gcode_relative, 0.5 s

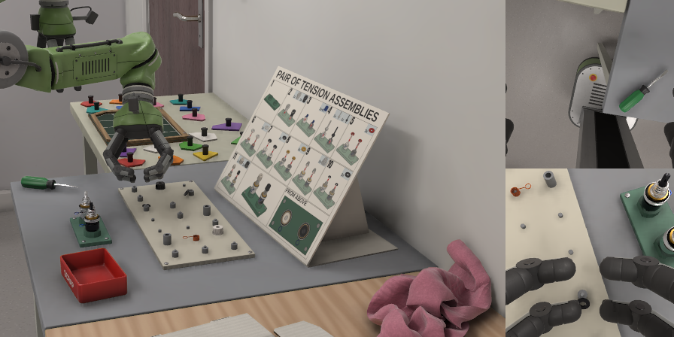R 484 -112 71, -10 -58 -81, -97 22 -3, 16, tips 18 -17 130, 18 15 130, -18 15 130, -18 -15 130. L 369 198 201, 0 0 -100, 20 -98 0, 126, tips 18 74 147, 18 -74 147, -18 -74 147, -18 74 147. Base. Camera 261 -1535 587, 28 90 -32, 96 -29 2

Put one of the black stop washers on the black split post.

T1 G91 G1 X8.9 Y0.9 Z-19.9 A-4.3 B2.9 C1.3 S16.3
T1 M100 (index) 0.0 0.8 1.2
T1 M100 (middle) 0.0 1.4 0.2
T1 M100 (ring) 0.0 -1.3 0.3
